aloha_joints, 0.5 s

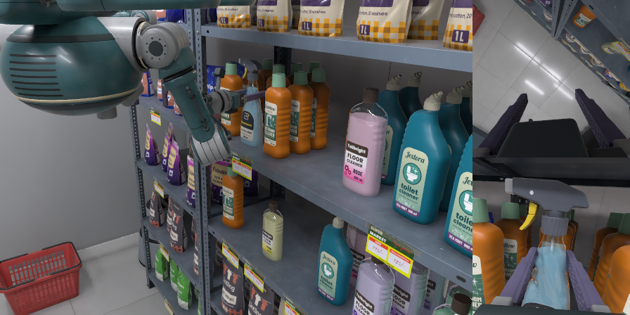R joints 2 22 -17 113 -56 -58 -110, 448 -323 1377, 85 -53 0, -53 -85 0, 47. L joints 95 3 -87 91 96 -93 88, 293 -34 1373, 0 0 -100, 0 -100 0, 80. Torso joints 941. Camera -786 -523 1647, 91 20 -36, 21 -98 0
[1.666, 0.053, -1.517, 1.582, 1.667, -1.628, 1.537, 1.00, 0.029, 0.391, -0.294, 1.970, -0.985, -1.009, -1.912, 0.59, 0.941]

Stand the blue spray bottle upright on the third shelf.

[1.667, 0.053, -1.517, 1.581, 1.667, -1.628, 1.536, 1.00, 0.046, 0.399, -0.287, 2.009, -0.939, -1.033, -1.968, 0.43, 0.941]
